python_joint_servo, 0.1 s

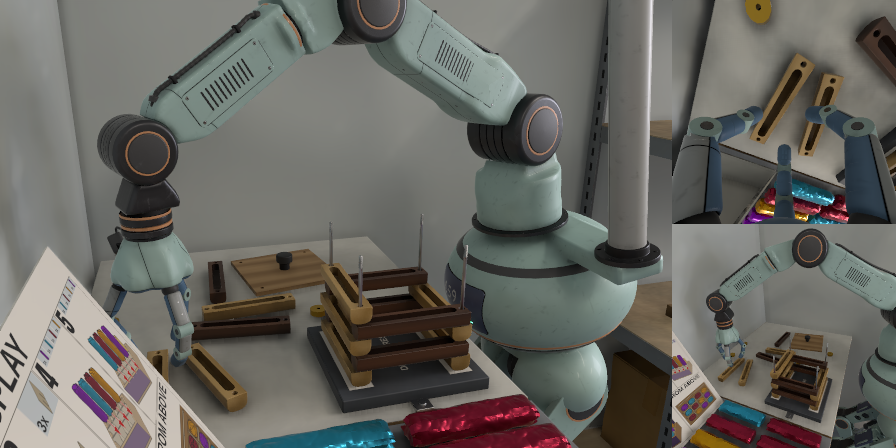R joints -18 45 70 -3 57 -160, 568 187 70, -2 0 -100, -100 2 2, 56, tips 0 -36 147, 31 18 147, -31 18 147. Torso joints 248. Base. Camera 537 885 444, -26 -92 -31, -96 27 0
arm.servo_j([-0.308, 0.784, 1.223, -0.056, 0.999, -2.790])
arm.gripper.move(0.056)
arm.move_thumb(0.000, -0.036, 0.147)
arm.move_index(0.031, 0.018, 0.147)
arm.move_middle(-0.031, 0.018, 0.147)
torso.move(0.248)
base.move(0.000, 0.000, 0.000)

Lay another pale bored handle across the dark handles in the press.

arm.servo_j([-0.307, 0.798, 1.217, -0.058, 0.984, -2.789])
arm.move_middle(-0.030, 0.018, 0.146)
